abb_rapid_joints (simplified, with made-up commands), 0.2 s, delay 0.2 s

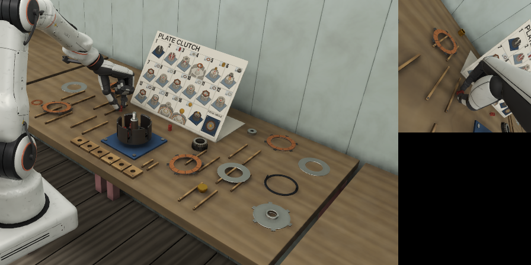R joints -35 14 112 -65 44 52, 591 242 30, 4 -28 -96, 99 11 1, 0, tips 22 51 176, 23 81 178, 9 61 92, -14 58 82, -31 59 74. Torso joints 391. Base. Camera -289 -957 802, 64 57 -51, 70 -71 7
MoveAbsJ [-35.5,13.9,112.1,-65.1,44.2,51.6], v10, fine, tool0;
g_MoveTo 0.0;
Set_thumb [21.9,51.3,176.1];
Set_index [23.4,81.2,177.9];
Set_middle [9.4,61.5,91.8];
Set_ring [-13.7,58.4,81.7];
Set_little [-30.5,58.7,74.2];
Set_torso [390.9];
Set_base [0.0,0.0,0.0];

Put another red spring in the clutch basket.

MoveAbsJ [-34.4,11.0,112.2,-62.5,45.6,45.5], v150, fine, tool0;
Set_thumb [22.6,59.7,173.6];
Set_index [24.1,73.7,175.5];
Set_middle [9.4,63.1,89.1];
Set_ring [-14.8,60.6,79.6];
Set_little [-30.3,59.1,73.1];
Set_base [0.0,0.1,0.0];
